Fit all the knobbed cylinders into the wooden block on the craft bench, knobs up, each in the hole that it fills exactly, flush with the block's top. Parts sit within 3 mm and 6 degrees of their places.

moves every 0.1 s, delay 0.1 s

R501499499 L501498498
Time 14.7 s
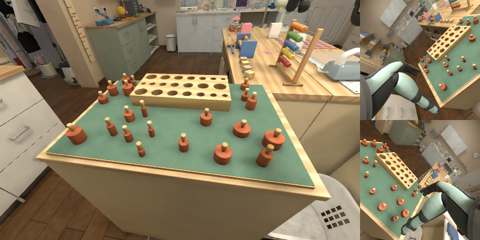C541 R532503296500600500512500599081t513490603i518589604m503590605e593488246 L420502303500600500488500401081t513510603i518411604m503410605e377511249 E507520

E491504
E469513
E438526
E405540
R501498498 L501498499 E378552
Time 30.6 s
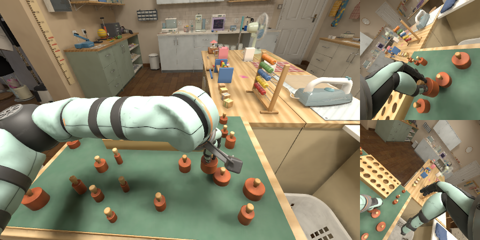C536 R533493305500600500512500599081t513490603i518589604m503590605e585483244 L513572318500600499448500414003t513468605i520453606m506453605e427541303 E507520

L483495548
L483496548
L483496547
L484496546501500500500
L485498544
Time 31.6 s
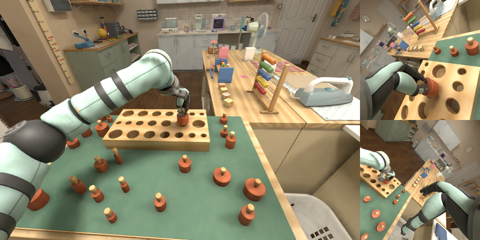C537 R533493305500600500512500599081t513490603i518589604m503590605e585483243 L498571363500600499448499414003t513469605i520453606m506453605e427549304 E507520

L498506505
L500504501
hold
L500498498
hold
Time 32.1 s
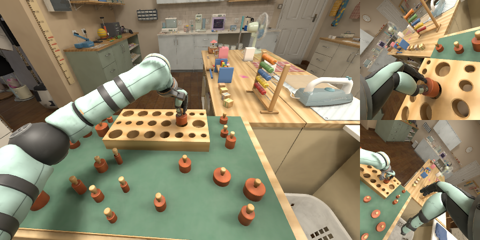C537 R533493305500600500512500599081t513490603i518589604m503590605e585483243 L497574365500600500448500414003t513469605i520453606m506453605e427550304 E507520

hold
hold
L500501499
L500505499
L500509499
L500513499
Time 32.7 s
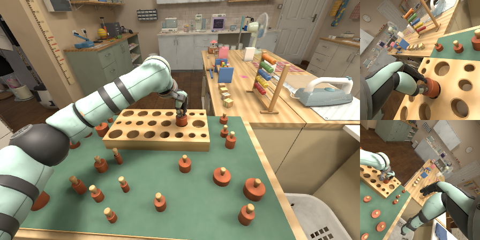C537 R533493305500600500512500599081t513490603i518589604m503590605e585483244 L497576365500600500448500414003t513469605i520453606m506453605e426552304 E507520

L499517499
L499517498
L500510498
hold
hold
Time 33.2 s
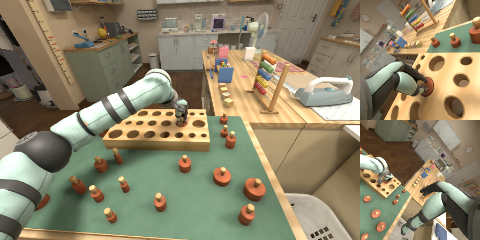C537 R533493305500600500512500599081t513490603i518589604m503590605e585483243 L497583365500600500448500414003t513469605i520453606m506453605e426556303 E507520

hold
Lt501497499i500502499m500501499
L499499499500501500500t500501500i500501500m500501500
Li500499500m500499500
L500498499t500501500i499498500m500498500
Lt500502500i500497500m500497500
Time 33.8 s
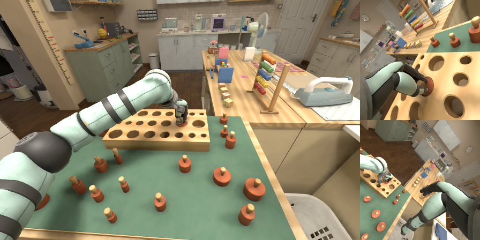C537 R533493305500600500512500599081t513490603i518589604m503590605e585483244 L497583365500600500448500415005t513470605i520452606m506452606e426556303 E507520

L500497498500501500500t500503500i500497500m500497500
L500495498t500507500i500491500m500492500
L500491499t500508500m500492500
L500481499t500506499i500494499
L501474497
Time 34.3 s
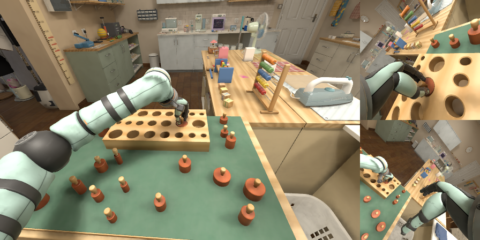C537 R533493305500600500512500599081t513490603i518589604m503590605e585483243 L497581365500600500447500415022t513478605i520443606m506443605e426554303 E507520

L506477487
L513484474
L520492462
L524498454
L526502451
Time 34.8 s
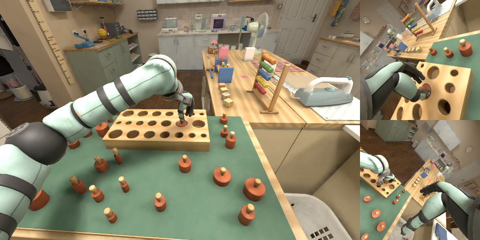C537 R533493305500600500512500599081t513490603i518589604m503590605e585483244 L505573350500600500447500415025t513479604i520442605m506442606e426549304 E507520

L526504450
L526505450499499500500
L526505452
L523505456
L520506461
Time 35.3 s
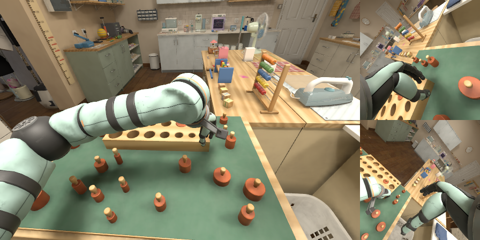C536 R533493305500600500512500599081t513490603i518589604m503590605e585483244 L519576324500600500448500415025t513479604i520442605m506442606e433546305 E507520

L516507468500500500500
L512507476
L508508485
L504507492
L501504496
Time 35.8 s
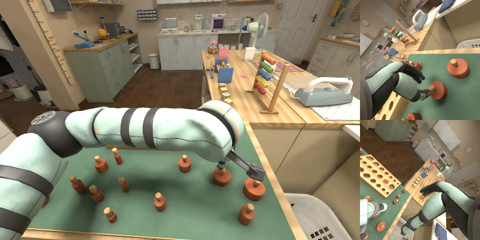C536 R533493305500600500512500599081t513490603i518589604m503590605e585483244 L525581313500600500448500415025t513479604i520442605m506442606e439545305 E507520

hold
hold
hold
L499509499t500496500i500504500m499506499
L499520499
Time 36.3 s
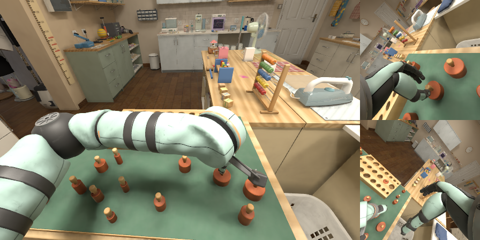C536 R533493305500600500512500599081t513490603i518589604m503590605e585483244 L525583313500600500448500415023t513479604i520443605m506443605e439547305 E507520

L499518499t500496500i500504500m500505500
L499510499t500497500i500504500m500504500
L499504499t500497500i500504500m500504500
Lt500497500i500505500m500505500
Lt500497500i500505500m500505500
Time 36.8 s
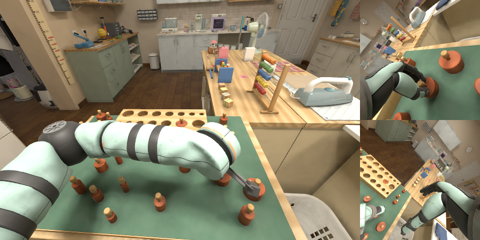C536 R533493305500600500512500599081t513490603i518589604m503590605e585483244 L525589313500600500448500415010t513473604i520450605m505451605e439551305 E507520

L500496499t500497500i500505500m500505500
L498484500t500497500i500505500m500505500
L494471503500499500500t500501500i500505500m500505500e496486500
L484466512500497500500t500497499i499501499m500501499e487484499
L472466522500495500500t500494498i499501498e476486498
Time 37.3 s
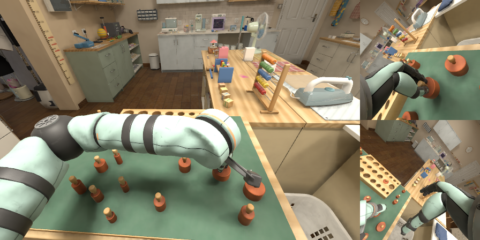C537 R533493305500600500512500599081t513490603i518589604m503590605e585483244 L522579315500600500450500414004t513473604i521455606m505457606e436545305 E507520

L464476529500494500500i499500499e469492496
L459487533500493500500t500494498i499503499m500502499e468500495
L457493535500492500500t500495499m500503499
L457496535500492500500
L457497535500492501500
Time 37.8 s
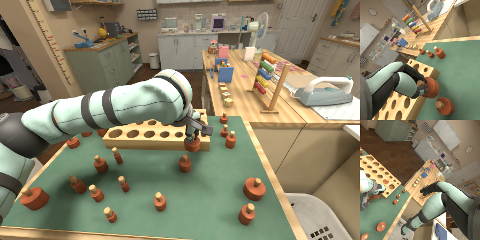C537 R533493305500600500512500599081t513490603i518589604m503590605e585483243 L498572336501600499463500407002t513470604i520454605m506456605e418544301 E507520

L458498534501493501500
L458498534501493501500
L458497535500492500500
L458497535500492500500
L458498534501492500500
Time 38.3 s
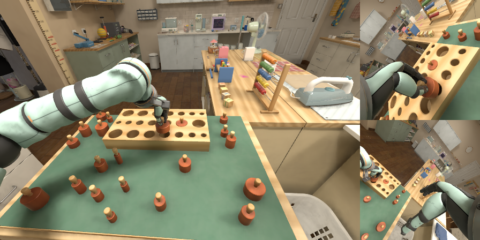C537 R533493305500600500512500599081t513490603i518589604m503590605e585483243 L474572356500600499477499403002t513470604i520454605m506456605e407546297 E507520

L458498534501492501500
L458497534501492501500
L458497534501493500500
L460498533501493500500
L464499530501493500500
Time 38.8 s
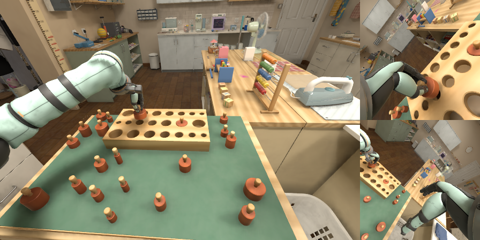C537 R533493305500600500512500599081t513490603i518589604m503590605e585483243 L453571373500600499489499401002t513470604i520454605m506456605e404547295 E507520

L468500527501494501500
L474502521501495501500
L480503516501496500500
L488505510
L495506504501499501500
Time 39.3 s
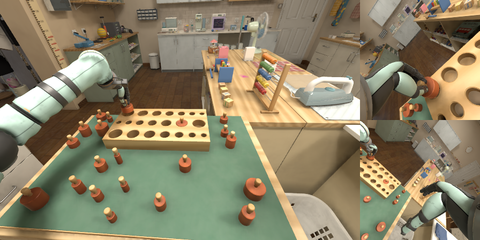C537 R533493305500600500512500599081t513490603i518589604m503590605e585483243 L440574385501600500497500400002t513470604i520454605m506456605e406548297 E507520

L499504501
hold
L501498498
hold
hold
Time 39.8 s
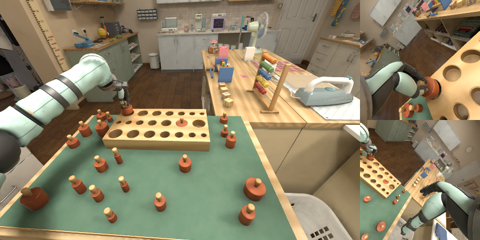C537 R533493305500600500512500599081t513490603i518589604m503590605e585483243 L439575385500600500498500400002t513470604i520454605m506456605e406549297 E507520

L501501500
L500505501
L500509500
L501511498
L501512498
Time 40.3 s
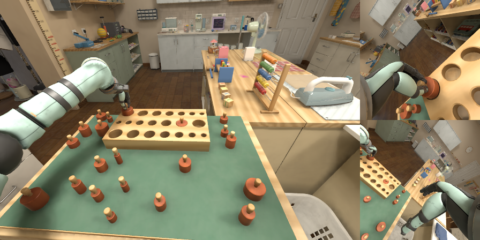C537 R533493305500600500512500599081t513490603i518589604m503590605e585483243 L439580386500600500498500400002t513470604i520455605m506456605e406551297 E507520

L500512499
L500507498
hold
hold
hold
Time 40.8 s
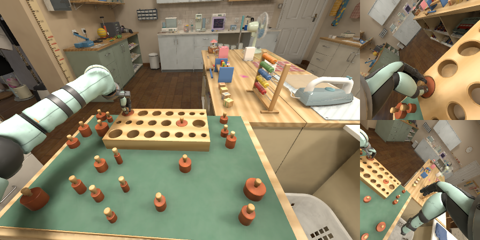C537 R533493305500600500512500599081t513490603i518589604m503590605e585483243 L439583385500600500498500400002t513470604i520454605m506456605e405553296 E507520

hold
hold
L501498499
Lt502495499i500502500
L501498498
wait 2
Lt500496499
L501498499500499500500t500499500i500501500m500501500
Lt500501500i500499500m500499500
